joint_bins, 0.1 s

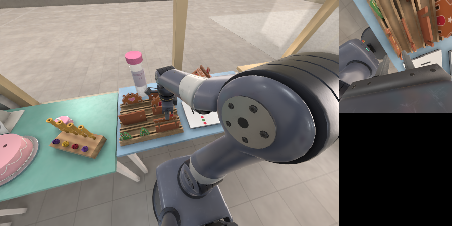R joints -12 5 107 0 68 -69, 358 62 195, 0 0 -100, 99 -17 0, 38. Torso joints 517. Base. Head -14 53. Camera 12 136 668, 58 -15 -80, -24 -97 0

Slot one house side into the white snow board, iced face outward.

129 133 134 128 118 120 87 128 128 128 128 128 128
